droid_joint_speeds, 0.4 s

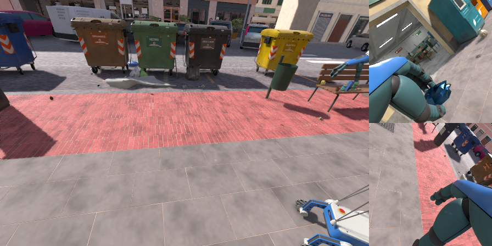R joints 29 59 -27 126 41 -85 52, 525 -225 1267, 0 0 -100, 100 0 0, 96, tips 15 -12 123, 21 106 124, 4 106 125. L joints -43 12 16 108 -43 -61 96, 136 589 1009, 0 42 -91, 0 -91 -42, 33, tips 15 -22 124, 21 -70 125, 4 -69 125. Torso joints 929. Base. Camera 1002 1062 1512, 34 -76 -56, -89 -44 5

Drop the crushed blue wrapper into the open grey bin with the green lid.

[-0.01, 0.01, 0.01, 0.01, 0.00, 0.01, 0.00, 0.00, 0.000, 0.000, 0.000, 0.000, 0.000, 0.000, 0.000, 0.000, 0.000, -0.01, 0.00, 0.00, 0.01, -0.01, 0.00, 0.00, 0.81, 0.000, 0.000, 0.000, 0.000, 0.000, 0.000, 0.000, 0.000, 0.000, 0.000, -0.028, -0.001, 0.013]
